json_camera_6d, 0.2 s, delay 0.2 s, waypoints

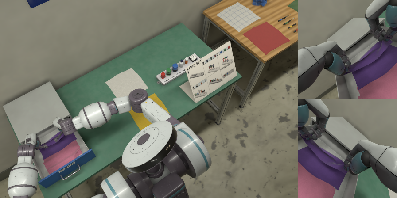R -568 205 1825, 0 46 89, -71 -63 33, 0, tips 21 51 152, 29 68 154, 6 66 154. L -717 300 1774, -1 46 89, 45 79 -41, 0, tips 22 -52 151, 30 -70 155, 6 -66 152. Base. Camera 1742, -5 -53 -85
{"right": {"position": [-0.568, 0.205, 1.825], "rotation": [-0.706, 0.626, -0.331, -0.708, -0.626, 0.326], "gripper": 0.000, "thumb": [0.021, 0.051, 0.152], "index": [0.029, 0.068, 0.154], "middle": [0.006, 0.066, 0.154]}, "left": {"position": [-0.717, 0.300, 1.774], "rotation": [0.893, -0.395, 0.215, 0.449, 0.793, -0.412], "gripper": 0.000, "thumb": [0.022, -0.052, 0.151], "index": [0.030, -0.070, 0.155], "middle": [0.006, -0.066, 0.152]}, "base": [0.000, 0.000, 0.000]}

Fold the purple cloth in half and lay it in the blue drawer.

{"right": {"position": [-0.558, 0.194, 1.768], "rotation": [-0.708, 0.625, -0.330, -0.706, -0.625, 0.332], "gripper": 0.000, "thumb": [0.023, 0.069, 0.145], "index": [0.029, 0.055, 0.149], "middle": [0.006, 0.061, 0.151]}, "left": {"position": [-0.709, 0.289, 1.718], "rotation": [0.897, -0.392, 0.205, 0.442, 0.779, -0.445], "gripper": 0.001, "thumb": [0.024, -0.067, 0.145], "index": [0.029, -0.058, 0.150], "middle": [0.006, -0.066, 0.152]}, "base": [0.000, 0.000, 0.000]}
